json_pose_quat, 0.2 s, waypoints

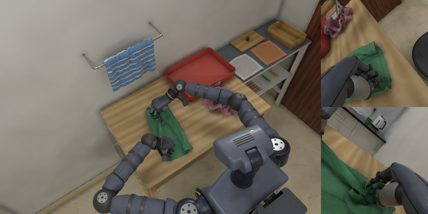R 635 25 864, 4 31 -95, 11 94 31, 0, tips 11 54 118, 24 57 126, 2 61 127, -13 51 122, -28 53 109. L 414 108 849, 0 14 -99, -4 99 14, 0, tips 14 -53 118, 23 -58 125, 2 -57 126, -13 -51 122, -28 -53 109. Base. Camera -118 374 2099, 52 -26 -81, -54 -84 -8
{"right": {"position": [0.635, 0.025, 0.864], "rotation": [0.012, 0.056, 0.986, 0.156], "gripper": 0.000, "thumb": [0.011, 0.054, 0.118], "index": [0.024, 0.057, 0.126], "middle": [0.002, 0.061, 0.127], "ring": [-0.013, 0.051, 0.122], "little": [-0.028, 0.053, 0.109]}, "left": {"position": [0.414, 0.108, 0.849], "rotation": [0.000, 0.018, -0.997, -0.072], "gripper": 0.000, "thumb": [0.014, -0.053, 0.118], "index": [0.023, -0.058, 0.125], "middle": [0.002, -0.057, 0.126], "ring": [-0.013, -0.051, 0.122], "little": [-0.028, -0.053, 0.109]}, "base": [0.000, 0.000, 0.000]}

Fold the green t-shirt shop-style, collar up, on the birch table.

{"right": {"position": [0.638, 0.029, 0.858], "rotation": [0.010, 0.055, 0.986, 0.157], "thumb": [0.020, 0.078, 0.102], "index": [0.019, 0.033, 0.114], "middle": [0.005, 0.045, 0.119], "ring": [-0.013, 0.050, 0.122], "little": [-0.028, 0.054, 0.109]}, "left": {"position": [0.415, 0.109, 0.847], "thumb": [0.021, -0.078, 0.101], "index": [0.020, -0.034, 0.114], "middle": [0.004, -0.044, 0.119], "little": [-0.028, -0.052, 0.109]}}
